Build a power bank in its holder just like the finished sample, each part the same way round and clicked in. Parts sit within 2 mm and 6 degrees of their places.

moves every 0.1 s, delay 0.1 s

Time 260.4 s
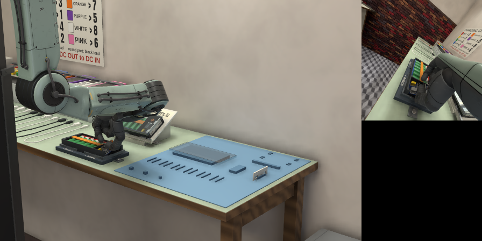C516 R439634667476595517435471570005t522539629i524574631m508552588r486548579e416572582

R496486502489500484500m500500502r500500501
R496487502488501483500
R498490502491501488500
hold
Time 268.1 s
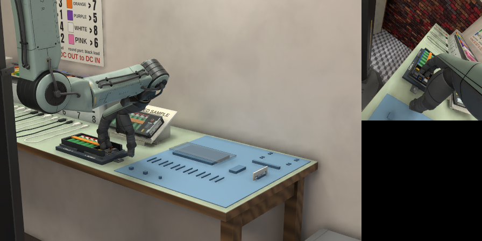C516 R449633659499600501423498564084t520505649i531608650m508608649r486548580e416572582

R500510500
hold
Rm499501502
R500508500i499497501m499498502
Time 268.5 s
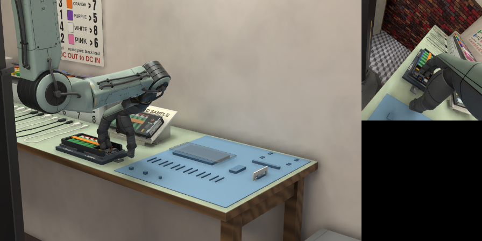C516 R449633660497600502423496564084t520505649i531608650m509608649r486548580e417572583

R500501500t500504500i500494500m500495501
R502493499497501497500t500508500i500491500m500491501
R507482498498506497500t500510500i500490500m500488500
R514475495499514498500t500510500i500490500m500489500
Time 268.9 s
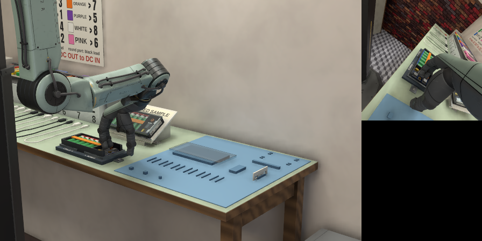C516 R450631659499600501424499566071t520510649i531600650m508601650r486548580e416572582

R528481488499527500500t500510500i500489500m500490500
R543491483499539500500t500510500i500489500m500489500
R550496481500545499500t500509500i500489500m500489500
R551499481500547499500t499510500i500489500m500489500
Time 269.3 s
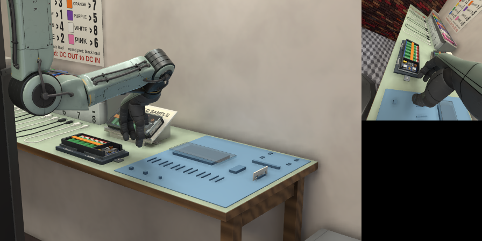C516 R465624654499600500462500592045t520523649i531586650m508587650r486548580e412572579

R550499481499546499500t499510500i500489500m500490500
R549499481499546499500t500511500i500494500m500495500
R546500482500543499500t500510500i500495500m500495500
R544501484500540498500t500505500m500496500
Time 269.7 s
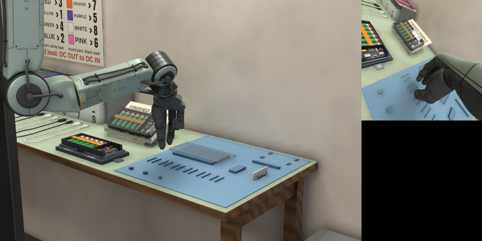C516 R486624646498600500530500595021t519535649i531575650m508576650r486548580e406572577

R541500485499538498500t500502499m500498499
R538500486499535498500t501506498i499496499m500496499r500500498
R536500487499533498500t500501500i500499500m500499500r501500500
R536500487499533499500i500501500
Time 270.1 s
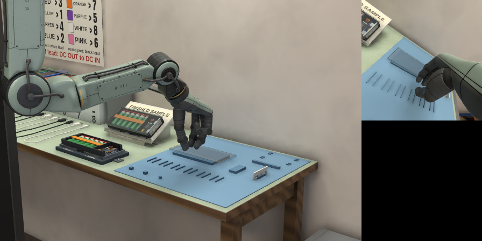C516 R504624639499600500576501565010t520541648i530571650m508571649r486548579e407572577

R536500487499534499500r500500501
R536500487499533499500i500501500m500501500
R537500486499533499500
R537501486499534499500
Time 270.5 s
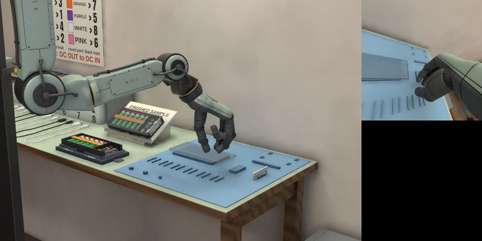C516 R519624633499600501598501521013t520540649i531572650m508572650r487548580e414572581

R538501486499536499500
R541501485499538499500
R542502485499538499500
R538503487499534500500
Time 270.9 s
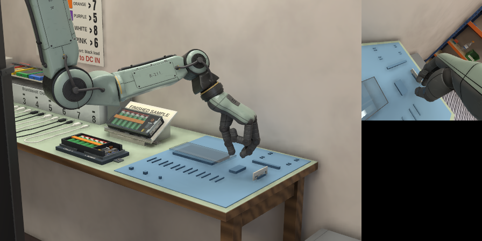C516 R536624627500600501594501466013t520540649i531572650m508572650r487548580e429571589

R530505489499528500500
R518508493499517500500
R508509496499508500500
R502506498
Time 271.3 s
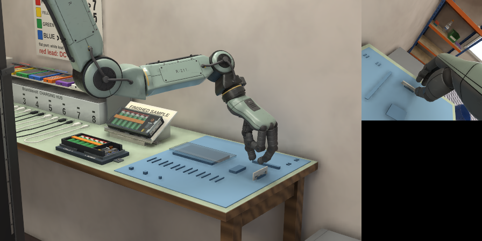C516 R547627623499600501577501436013t520540649i531572650m508572650r487548580e445566597

hold
hold
R501501501
R503508503
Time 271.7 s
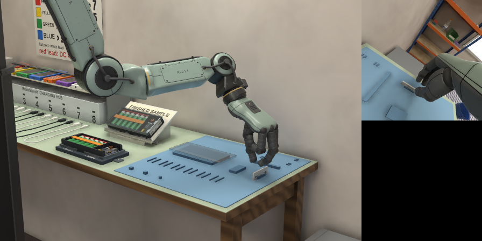C516 R548628623500600500576500435013t520540649i531572650m508572650r487548580e446566598

R505515506500499500500
R505516506
R503514504
R501511501
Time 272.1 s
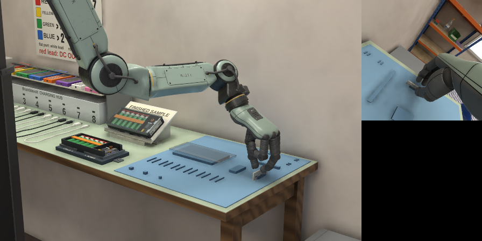C516 R550634625499600500577501436013t520540649i531572650m508572650r487548580e449565600

R501507500500500499500
hold
R500501500
hold
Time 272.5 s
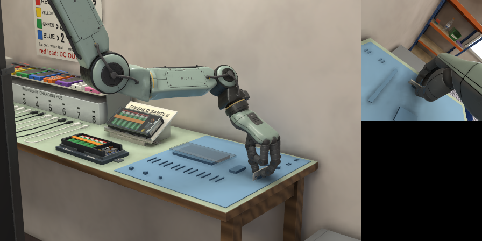C516 R550637625500600500577500436013t520540649i531572650m508572650r487548580e449564600

hold
Rt500503500i500498500m500499500
Rt500506500i500495500m500495500
Rt500506500i500495500
Rt500506500i500494500m500495500
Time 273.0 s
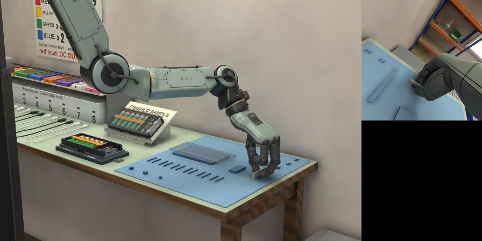C516 R550637625500600500577500436009t520542649i531570650m508571650r487548580e449565600

Rt500505500i500494500m500495500
Rt500501500i500495500m500495500
Rt500505498i499497499m500499499
Rt501513495i498495497m499497497r500500497
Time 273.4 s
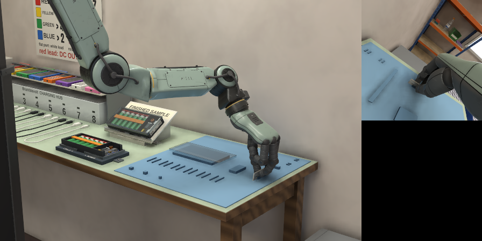C516 R550637625500600500577500436000t519546650i531565651m508565650r487548580e449565600

Rt502520492i498493496m499494496r500500496
Rt502520492i498491496m499492496
R500498500t502519493r500500497
R500491500r500500497
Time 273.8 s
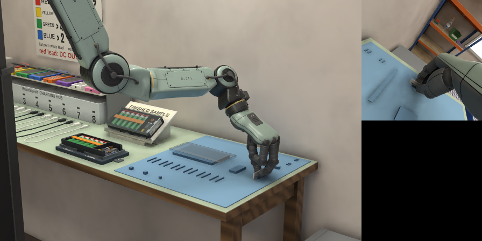C516 R550637625500600500577500436000t519548648i531565650m508565649r487548576e449565600

R497483500500498500500r500500497
R487479504500489501500r500501497
R476478508500480502500r500501497
R466481512500472503500
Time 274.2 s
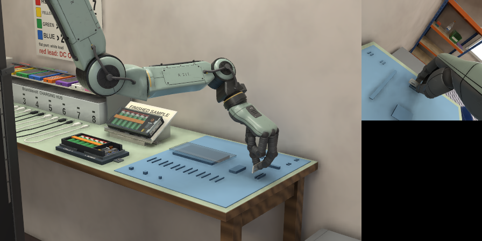C516 R548631626500600500581500441000t519548648i531565650m508565649r487549573e445566598

R459487516500465504500r500501497
R456493517500462504500
R455496518500461504500
R455498518499461504500r500501498
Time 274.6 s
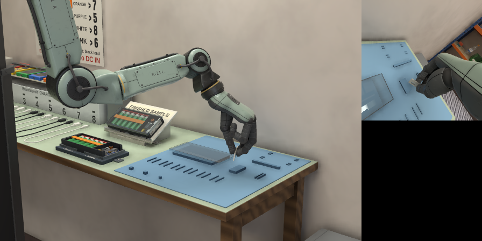C516 R531624632495600498599504486000t519548648i531565650m508565649r487550569e429571589

R454499518499461504500
R453500518499460504500
R452500518498460504500
R451500519497459503500
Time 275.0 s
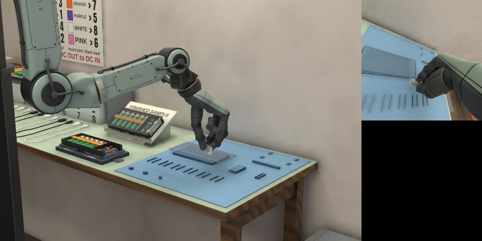C516 R511624639493599491589510544000t519548648i531565650m508565649r486551567e416572582

R450501520497458503500
R446501521497455503500
R442501522497452502500
R439501523496450501500
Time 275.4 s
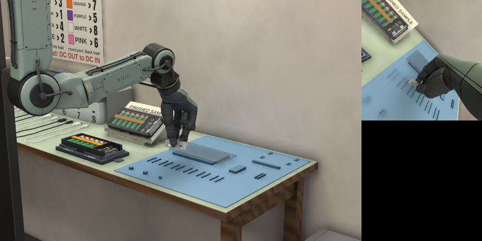C516 R488624647499598483545516588000t519548648i531565650m508565649r486551567e411572578

R438501522496450501500
R439499521496450500500
R441497521497451499500
R448496518497457499500
